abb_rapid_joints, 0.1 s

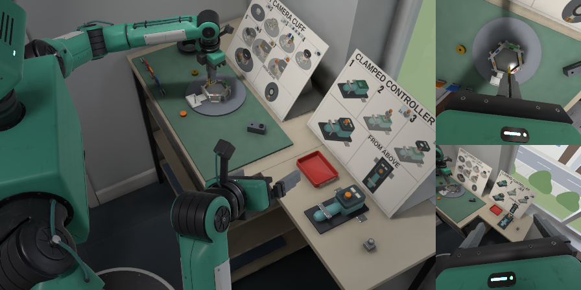R joints 41 40 -12 142 -119 89 -4, 498 -174 1315, 70 54 -48, 72 -56 42, 110. L joints 25 58 -23 91 61 -96 34, 545 523 972, 0 0 -100, 35 -94 0, 4. Torso joints 780. Base. Camera 310 -667 2023, 13 64 -76, 97 -25 -4
T_ROB_R: MoveAbsJ [41.2,40.0,-11.7,141.8,-119.2,88.5,-4.4], vmax, fine, tool0;
T_ROB_R: g_MoveTo 110.0;
T_ROB_L: MoveAbsJ [25.3,58.3,-22.7,91.2,61.3,-96.2,33.6], vmax, fine, tool0;
T_ROB_L: g_MoveTo 3.9;
Set_torso [780.0];
Set_base [0.0,0.0,0.0];

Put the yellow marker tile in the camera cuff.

T_ROB_L: MoveAbsJ [29.8,52.1,-23.8,86.0,56.2,-98.0,47.4], vmax, fine, tool0;
T_ROB_L: g_MoveTo 0.0;
